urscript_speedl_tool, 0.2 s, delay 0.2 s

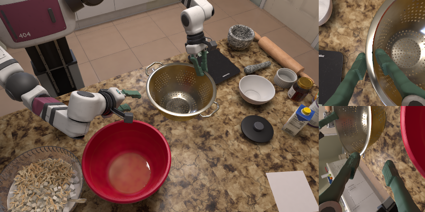R -74 632 482, 49 66 57, -58 74 -35, 44. L 191 685 680, 29 88 -39, -63 -14 -77, 15. Camera 833, 3 81 59, 100 -3 0

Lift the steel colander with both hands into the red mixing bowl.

speedl(in_tool([0.000, 0.000, 0.000, 0.00, 0.00, 0.00]), a=5) # right
rq_move(143) # right
speedl(in_tool([-0.019, 0.072, 0.001, -0.06, -0.01, 0.11]), a=5) # left
rq_move(254) # left
